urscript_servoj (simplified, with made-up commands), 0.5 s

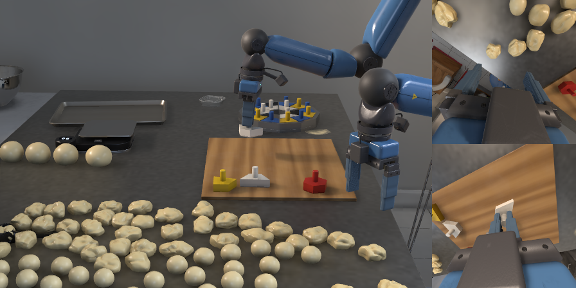R joints 21 20 87 -1 -104 21, 536 -392 115, 6 -4 -100, -67 -75 -1, 14. L joints -4 27 79 0 -105 4, 591 178 122, 0 0 -100, 0 -100 0, 94. Torso joints 721. Base. Camera 1429 1078 644, -45 -83 -33, -88 47 0
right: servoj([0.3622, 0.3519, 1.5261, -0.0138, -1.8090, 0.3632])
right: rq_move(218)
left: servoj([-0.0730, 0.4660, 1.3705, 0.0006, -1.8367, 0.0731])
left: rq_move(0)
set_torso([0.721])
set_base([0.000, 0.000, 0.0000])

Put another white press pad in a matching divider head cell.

right: servoj([0.5996, 0.2077, 1.7306, -0.0273, -1.8725, 0.4643])
right: rq_move(237)
set_base([0.000, 0.000, 0.0002])
